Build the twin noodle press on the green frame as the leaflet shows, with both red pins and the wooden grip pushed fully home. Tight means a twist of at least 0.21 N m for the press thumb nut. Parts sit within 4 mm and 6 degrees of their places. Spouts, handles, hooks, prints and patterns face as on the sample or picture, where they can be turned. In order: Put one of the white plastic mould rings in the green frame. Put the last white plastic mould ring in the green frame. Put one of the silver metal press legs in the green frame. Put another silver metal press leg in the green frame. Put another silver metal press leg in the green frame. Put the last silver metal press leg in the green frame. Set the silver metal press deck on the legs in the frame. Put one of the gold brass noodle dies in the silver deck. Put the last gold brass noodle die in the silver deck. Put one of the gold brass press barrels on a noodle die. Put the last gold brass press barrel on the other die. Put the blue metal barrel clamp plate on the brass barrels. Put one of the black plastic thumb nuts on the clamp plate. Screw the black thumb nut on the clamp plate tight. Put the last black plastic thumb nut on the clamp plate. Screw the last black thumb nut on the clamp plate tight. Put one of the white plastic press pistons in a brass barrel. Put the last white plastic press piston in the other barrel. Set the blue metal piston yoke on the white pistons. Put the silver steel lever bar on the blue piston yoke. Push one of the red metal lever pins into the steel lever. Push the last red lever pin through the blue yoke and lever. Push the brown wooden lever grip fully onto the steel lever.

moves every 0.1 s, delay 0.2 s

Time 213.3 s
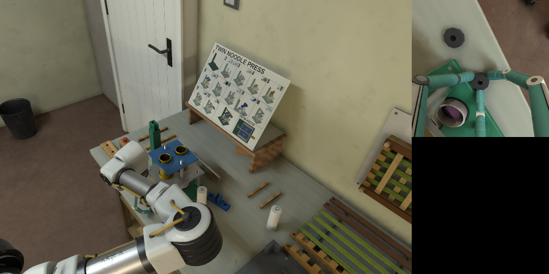C539 R466725420513599511406509532024t500482698i516509699m484510699e504631337

hold
R497489498500499500500
R496478497500496500500
R496464498499490500500
R497455499498484500500
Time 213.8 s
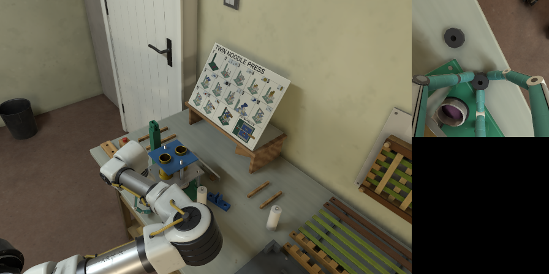C539 R466723420513599511405509531024t500482698i516509699m483509699e504631337

R499451500497479501500
R499449500497477501500e496483488
R500449501498476501500e495483490
R500449503498476500500e495484492
R501451506498476500500e495487497
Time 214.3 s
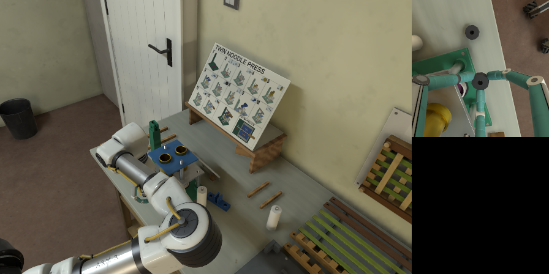C539 R465703420509599511400508503024t500482698i516509699m483509699e503623331

R502454509498476500500e495490502
R502456512499476500500e495491504
R503458515499476500500e495493508
R505461518499476500500e495495512
R505464522499476500500e494496517
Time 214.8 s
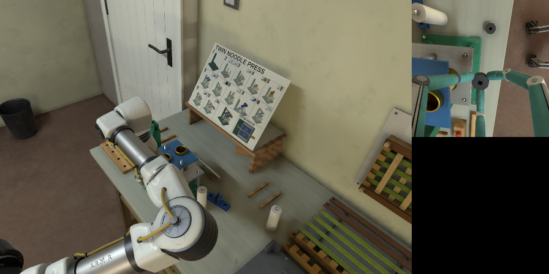C539 R466686423505599511404508472024t500482698i516509699m483509699e501619331

R507468527500475500500e493497521
R509472532500476500500
R510477538501476500500
R511481542501476500500
R511486543501476500500e488506538
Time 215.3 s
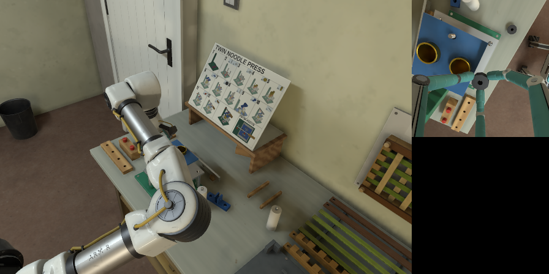C539 R469671436499599512422507438024t500482698i516509699m483509699e496616341

R511490541501476500500e487506535
R510497537501476500500
R509503531502477499500i482492494m517491494
R506509522502481499500
R503511513502485499500
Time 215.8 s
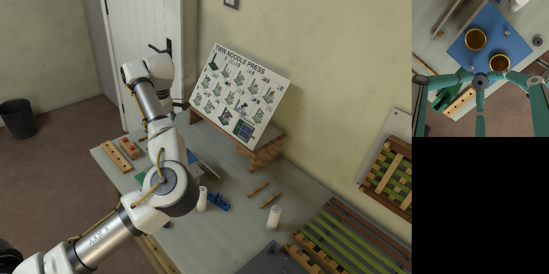C539 R473668452495599511448507415024t500482698i516509699m483509699e491618356

R500507505
R499504501501496500500
hold
hold
hold
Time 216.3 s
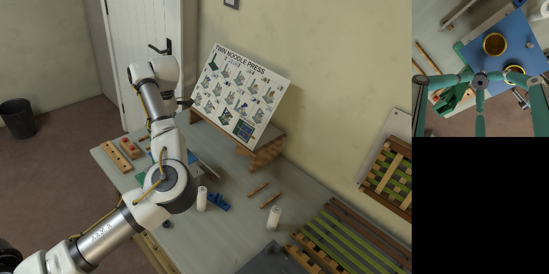C539 R474672456493599512460509409024t500482698i515510699m483509699e491621358

R499502499501500498500
R499505499503500497500
R499507499503500497500
R498507499
R498506499501500499500t500510498i483491493m518492494
R499506500
